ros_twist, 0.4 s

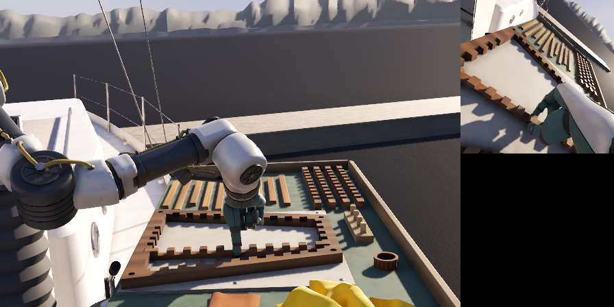R 433 -442 30, 1 3 -100, 54 84 3, 4, tips 15 33 124, 16 59 125, 6 45 63, -10 43 56, -22 41 51. Base. Camera -109 -1374 448, 49 85 -21, 86 -51 -5

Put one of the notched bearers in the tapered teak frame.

twist: {linear: {x: 0.002, y: 0.001, z: -0.003}, angular: {x: 0.00, y: 0.00, z: 0.00}}
gripper: {position: 0.000}
thumb: {thumb_x: 0.000, thumb_y: -0.024, thumb_z: 0.007}
index: {index_x: -0.005, index_y: 0.019, index_z: 0.006}
middle: {middle_x: 0.000, middle_y: 0.000, middle_z: 0.000}
ring: {ring_x: 0.000, ring_y: 0.000, ring_z: 0.000}
little: {little_x: 0.000, little_y: 0.000, little_z: 0.000}
cmd_vel: {linear: {x: 0.000, y: 0.000}, angular: {z: 0.000}}
